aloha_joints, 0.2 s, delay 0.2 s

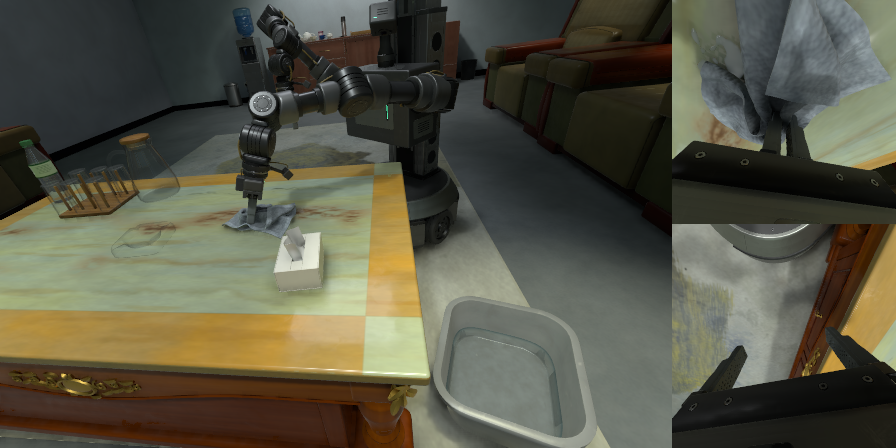R joints 148 28 -121 129 -58 38 -152, 390 -200 595, 1 0 -100, 34 94 0, 110. L joints 105 0 -131 33 -57 32 106, 785 173 480, 35 -5 -93, 46 88 13, 8. Torso joints 168. Camera 1017 901 875, -49 -70 -53, -77 63 -12
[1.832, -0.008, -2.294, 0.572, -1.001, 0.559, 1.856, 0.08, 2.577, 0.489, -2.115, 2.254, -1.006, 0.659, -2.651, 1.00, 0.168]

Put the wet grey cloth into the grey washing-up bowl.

[1.809, -0.167, -2.388, 0.453, -1.043, 0.695, 1.912, 0.04, 2.577, 0.489, -2.115, 2.253, -1.006, 0.660, -2.652, 1.00, 0.168]
